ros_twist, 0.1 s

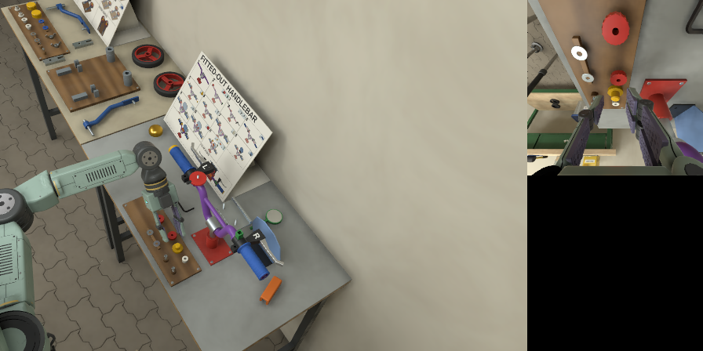R 672 207 62, 0 -56 -83, 100 0 0, 36. Base. Camera 354 -441 1263, 44 45 -78, 82 -56 14

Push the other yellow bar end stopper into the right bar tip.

twist: {linear: {x: -0.001, y: -0.035, z: -0.045}, angular: {x: 0.00, y: 0.00, z: 0.00}}
gripper: {position: 0.036}
cmd_vel: {linear: {x: 0.000, y: 0.000}, angular: {z: 0.00}}
